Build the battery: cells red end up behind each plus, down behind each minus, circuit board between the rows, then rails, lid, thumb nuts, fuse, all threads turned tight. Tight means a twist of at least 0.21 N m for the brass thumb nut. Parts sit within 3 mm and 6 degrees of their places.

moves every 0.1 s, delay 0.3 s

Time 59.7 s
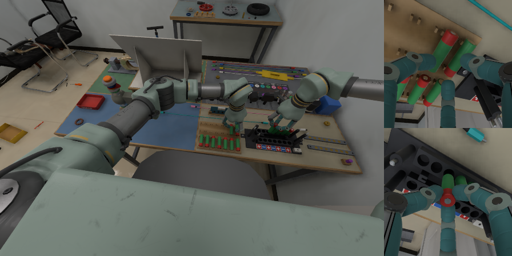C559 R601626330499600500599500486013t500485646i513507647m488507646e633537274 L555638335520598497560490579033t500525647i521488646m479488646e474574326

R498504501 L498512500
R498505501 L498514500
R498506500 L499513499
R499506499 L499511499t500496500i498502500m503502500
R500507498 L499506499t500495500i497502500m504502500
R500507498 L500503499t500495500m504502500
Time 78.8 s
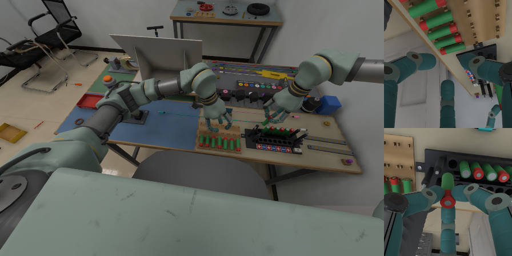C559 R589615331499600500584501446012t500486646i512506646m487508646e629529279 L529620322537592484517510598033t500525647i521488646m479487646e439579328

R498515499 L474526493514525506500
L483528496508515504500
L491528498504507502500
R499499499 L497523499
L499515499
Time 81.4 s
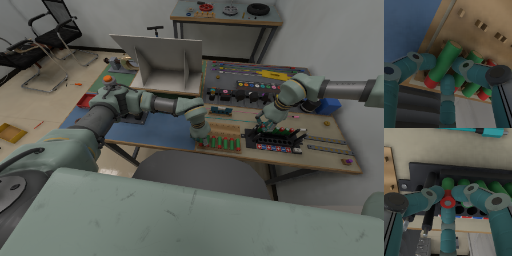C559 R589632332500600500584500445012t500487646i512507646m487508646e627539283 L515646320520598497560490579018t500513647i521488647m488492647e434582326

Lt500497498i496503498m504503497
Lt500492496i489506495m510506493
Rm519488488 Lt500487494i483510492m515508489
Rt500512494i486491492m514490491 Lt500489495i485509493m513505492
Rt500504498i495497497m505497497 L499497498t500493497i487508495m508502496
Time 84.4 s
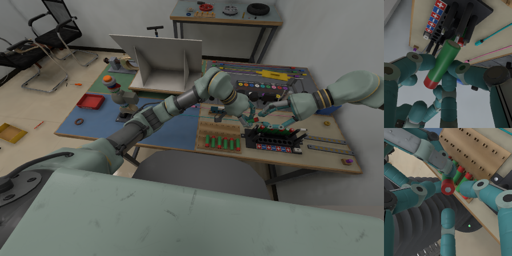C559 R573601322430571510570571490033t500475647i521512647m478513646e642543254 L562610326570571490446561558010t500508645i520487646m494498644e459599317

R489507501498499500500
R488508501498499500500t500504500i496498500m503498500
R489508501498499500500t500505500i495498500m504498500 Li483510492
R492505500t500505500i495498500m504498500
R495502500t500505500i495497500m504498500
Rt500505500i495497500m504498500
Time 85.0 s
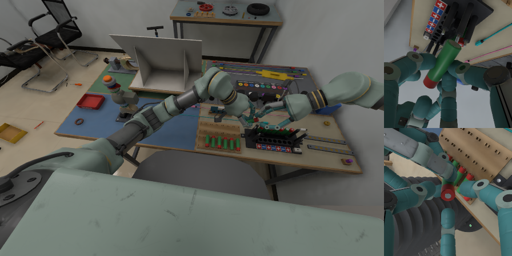C559 R570604323430571507570571489030t500477647i520511647m480512646e641544257 L562610326570571490447561558010t500508645i521488647m494498644e459599317

Rt500505500i495497500m504498500
Rt500505500i495497500m504497500
Rt500505500i499499499m504497500
Rt500503499i496497498m503498499 Lt500493496i487508494m510504494
Rt500508496i488493493m511494494 Lt500497499i495503498m503501498
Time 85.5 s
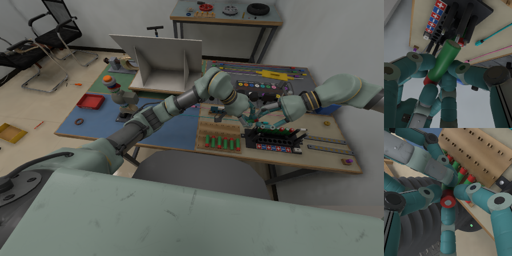C559 R568605323430571507570571489017t500484647i514508647m485509646e641545259 L562610326570571490446561558010t500508645i521487647m494498644e459599317

Rt500511493i483490490m514491491 Lt500501500i501500500m499500500
Ri484491491 Lt500502500i502499500m498499500
Ri485491491m513492492 Lt500503500i502499500m497498500
Lt500504500i503498500m497498500
Lt500512500i507496499m488492501
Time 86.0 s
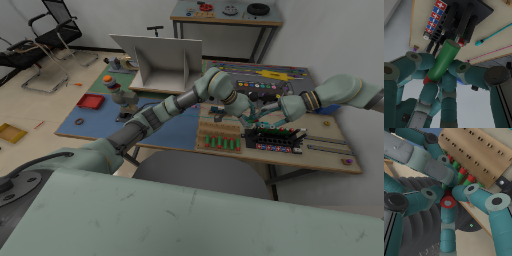C559 R568605323430571507570571489013t500486646i512507647m487508646e641545259 L562609326570571490447561558013t500510645i523486647m493498645e459599317

Lt500512501i505497500
Li502500500m490493502
Li497502500
Lt500502501i495503500m496496502
Li494504500m496495502
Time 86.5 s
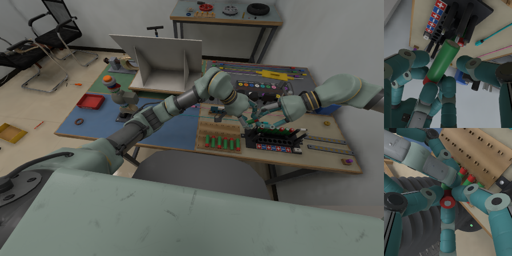C559 R568605323430571506570571489013t500486646i512507646m487508646e641545259 L562610326570571490446561558034t500522646i528483647m482491645e459599317

hold
Lm497495501
Rt500512494i485490491m516492491 Lm497495501
Rt500514493i483489489m518491489 Li498501500
Rt500515492i482488488m520490488 L499498499i498501499m498494501
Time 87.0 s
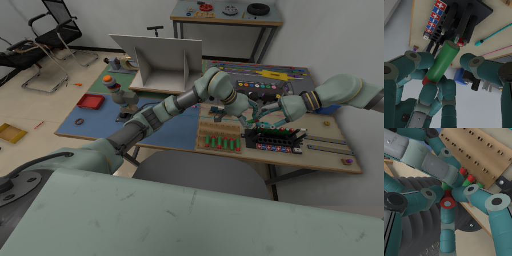C559 R568605323430571507570571489013t500486646i511507646m486508646e641545258 L561610326570571490446561558033t500524647i523487647m479490646e459599317

R499499499 L497496499
R503500498500500498500 L494494499i498502499
R514501496499500493500t500513493i484490490m516491490 L487492500502504501500i498502499m499495501
R528503494498500487500t500510495i487491492m513493492 L480492499505509502500i499501500m500498501
R544504491498500480500 L474498497511518504500m501503500
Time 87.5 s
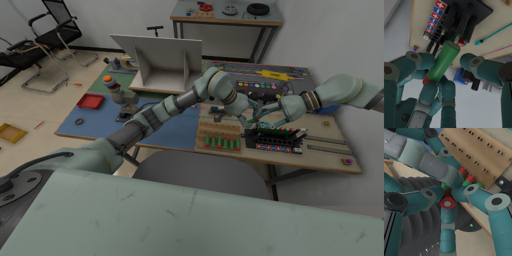C559 R569605323430571507570570489012t500486646i511507646m487508646e641545258 L561609326570571490446561558035t500525647i521487647m477486647e459599317

R555507489498500474500 L470506495516526506500i501499500m502504499
R562508487498500470500t500512495i486491492m514492492e501482492 L467513493519533508500
R564508487497500469500t500513493i484490490m516491490 L466516492521537509500
R564509488497500469500t500515492i482489488m518490489 L466518491522539510500
R562510488497500471500t500516492i481489488e501496495 L466519491523540510500
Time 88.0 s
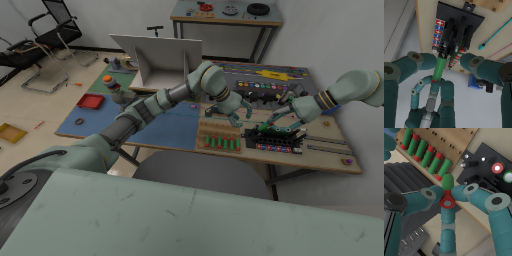C559 R590609319456589504589545487013t500486646i512506646m487508646e642539253 L549610325560578484464545582033t500525647i521488646m478487647e450591323

R553515490498500475500m518489489e500502500 L466519491523540510500
R541520492498500481500t500515492e501508500 L466519491523539510500
R526525494499500488500e500512504 L467519490522538509500
R515527496t500513493i484490490m516490491e500516505 L468520490521537509500
R506522498t500510495i486492492m513492493e499510506 L473524492518531508500
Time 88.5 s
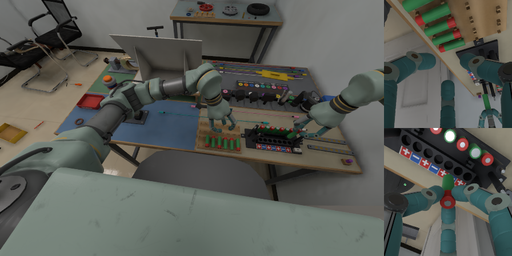C559 R617616315495600501599505486012t500486646i512507646m487508646e643538250 L534620321536592484518509598033t500525647i521488646m479487647e443578329

R503515498e499507505 L479527494514524506500
R500506499 L487529496508514503500
L493528497
L498521498
L499513499
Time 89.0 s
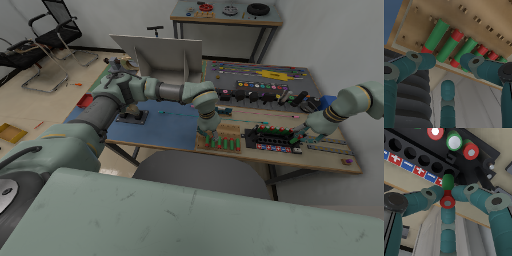C559 R622626314500600500599500486013t500486646i512507646m487508646e643542251 L522632319521598497560490580033t500525647i521488646m479487647e440574330

hold
L499501499
hold
hold
R499500499 L499502499
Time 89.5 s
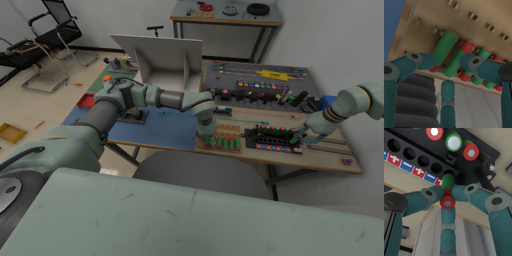C559 R622626314500600500599500486013t500486646i512507646m487508646e643542251 L522638318521598497560490579033t500525647i521488646m479487647e440577329

R499502500 L499507500
R499504500 L499512500
R499505500 L499514500
R499506500 L499513500
R499507500 L499511500t500495500i497502500m504502500
R499507500 L499507499t500494500i496502500m504503500
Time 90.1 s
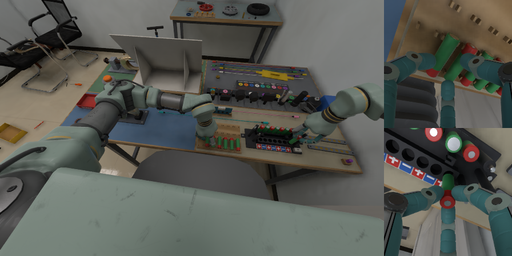C559 R622627314500600500599500486013t500486646i512507646m487508646e643542251 L522641319521598497560490579033t500525647i521488646m479487647e440579328

R499508499 L500505499m504503500
R499508499 Lt500494500i496502500m504503500
R499508499 L500500499t500494500i501500500m504503500
R499506500 L501500499t500494500m504503500
R499504499 Lt500493499m505503500
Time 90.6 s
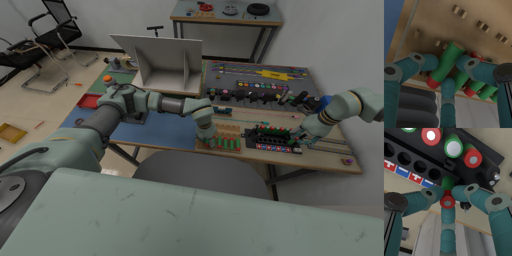C559 R622632314500600500599500486013t500486646i512507646m487508646e643544253 L522646319521598497560490579024t500519647i519489647m483490647e440582327

L501501499t500495499m505503500
Lt500499499m505503500
Li500501500m505503499
L500501498m506504499
L500501499500500500500m506503499
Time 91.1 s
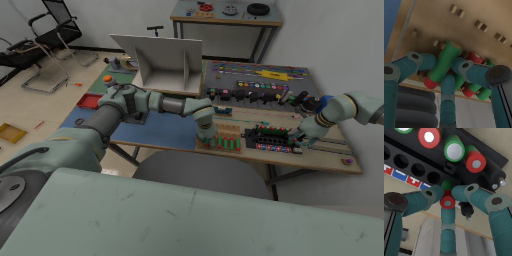C559 R622634314500600500599500486013t500486646i512507646m487508646e643545253 L523646319521598497560490579018t500513647i521488647m488493647e441582327

Li500500501m506503499
L500500499t500498499i498501499m504501498
Lt500493497i491505497m510504494
Lt500489494i485509493m516507489
Rt500509496i490494495m510493495 Lt500488494i483510492m517508489
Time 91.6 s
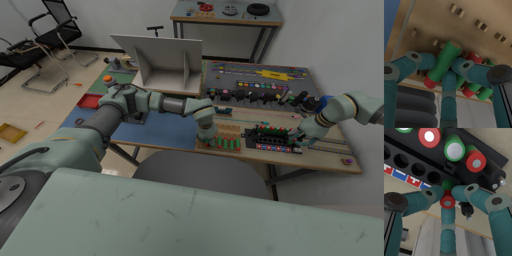C559 R622634314500600500599500486013t500486646i512507646m487508646e643545254 L523646319520598497560490579016t500513646i522488646m491496648e441582327

Rt500503499i497498499m503498499 L499498499
Rt500499500i501500500m499500500 L499495499
Rt500498500i502501500m498501500 L499489499501502499500i483509492m514506491
R499498499t500498499 L499482499503506498500
R499496499 L500473499508514494500
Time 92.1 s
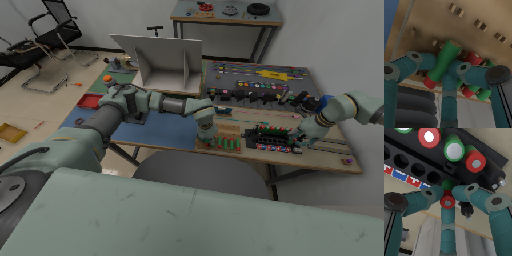C559 R622634314500600500599500486015t500485647i513507647m486508646e643545253 L523646319520598497560490579010t500509645i521488646m494499645e441582327

R498492499t500497500i502501500m498501500 L504466499512523491500
R496483499t500493501i507504500m494503500 L513463500515531487500
R492473500500500502500m495503500 L524463500517536486500
R483463502501500507500t500495500 L534467501519539485500
R472456504502500513500 L540470501519539484500
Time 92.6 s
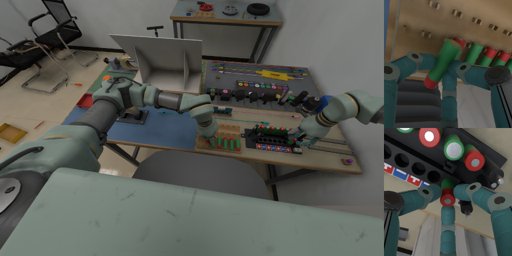C559 R622632314500600500599500486022t500481646i516509647m483510646e643544253 L525634319530595503577474559010t500509645i521488646m494499645e438574329

R460455506503499520500 L543472502519539484500
R451456507503499526500 L543472503519539484500
R446459507504500530500 L543471503520539484500
R445460508504500532500 L541472502519538484500
R446462507504500531500 L536475502516533486500
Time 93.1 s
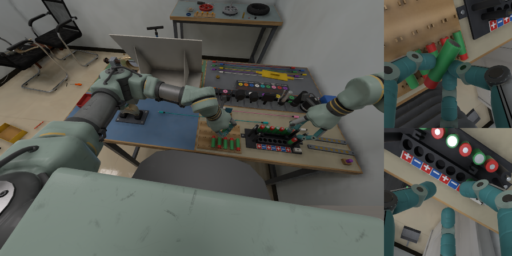C559 R610615316482598503597519486032t500476646i521512647m479512646e643541250 L542621320553585504585447501010t500509645i521488646m494499645e441569331

R448466508504500529500e499504505 L529480502513527489500
R452478506503500524500e498506509 L518487501509517493500
R459492505502500518500e497506512 L509493500505509496500
R468505503502500510500
R478511502 L499498499500501499500i484510492
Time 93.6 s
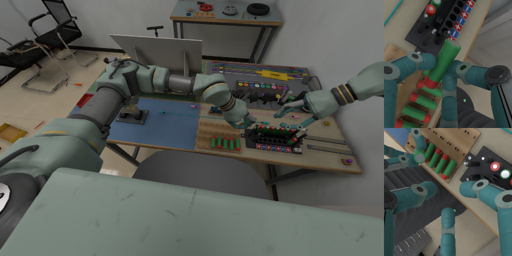C559 R583598321436577509576564489032t500476646i521512647m479512646e643543249 L560610321569572491556439444010t500509645i521488646m494499645e449564333

R487510500
R493506500
hold
hold
Li483510492
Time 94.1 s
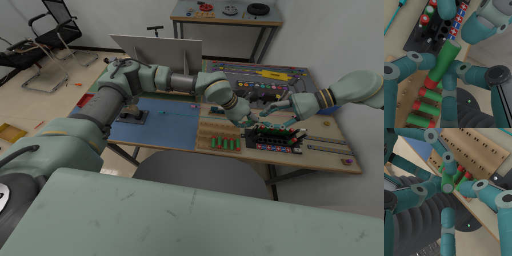C559 R573601322430571510570571490032t500476646i521512647m479512646e643545253 L561609321570571490554439442010t500509645i521488646m494499645e450564333

Lm515505491
hold
R498499499 L499499499
R496501499499500500500
R493503499
R490506500498500501500
R489508500t500504500i496498499m503498500
R489507500499499501500i495497499
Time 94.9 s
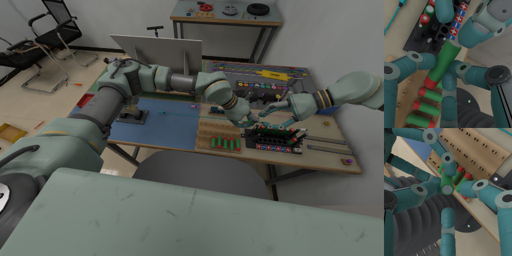C559 R573602322430571509570571490032t500476646i521512647m479512646e642546254 L561610321570571490554439442010t500509645i521488646m494499645e450564333

R491505500499499501500t500504500i495497500m504498500
Rt500504500i496498500m504498500 Lm514505491
Rt500504500i496498500m504498500
Rt500504500i496498500m504498500
Rt500504500i496498500m504498500
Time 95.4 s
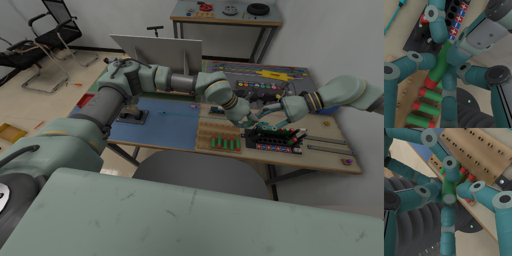C559 R569605322429570507569572489024t500480646i516509646m482510646e641547257 L561610321570571490554439442010t500509645i521488646m494499645e450564333

Rt500504500i501500500m504497500 Li483509492m515506490
Rt500502500m500499500 Lt500492496m514506491
Rt500505497i491495495m507496496 Lt500497498i487507495m508502495
Rt500509495i483491491m513492492 Lt500508500i495503498m495495499
Rt500510495i483490491m514492492 Lt500515502i499500500m486490501
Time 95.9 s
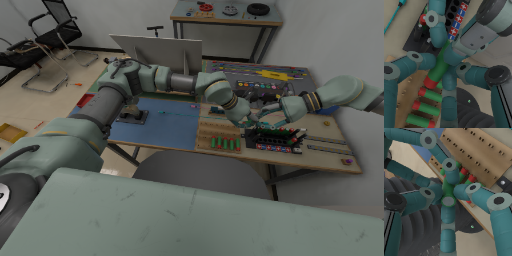C559 R569605323429570507569572489016t500485647i514508647m486508647e641547257 L561610321570571490554439442010t500509645i521488646m494499645e450564333

Ri485491492 Lt500515502i500499500m485488502
Rt500510495 Lt500513502m485488502
Ri484491491 Lt500510502m493494501
Rt500512493i482490489m515492491 Lt500508502m498499501
Rt500514493i480489488m517490490 Lt500507502m501501500
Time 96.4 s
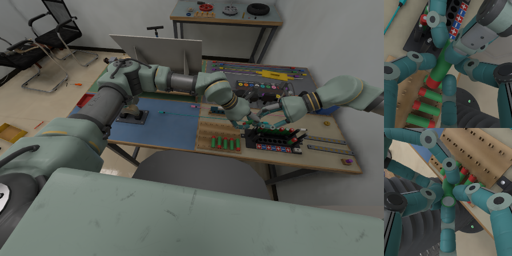C559 R569605323429570507569572489013t500486646i513507646m488507646e641547257 L561610321570571490554439442028t500521645i521488646m482490646e450564333

Rt500512494i482490490m515492491 Lt500503501
Rt500513493i480489488m517490490 Li500500501
Rt500514493i479488487m517490489 Lt500501501
Lt500500501
hold
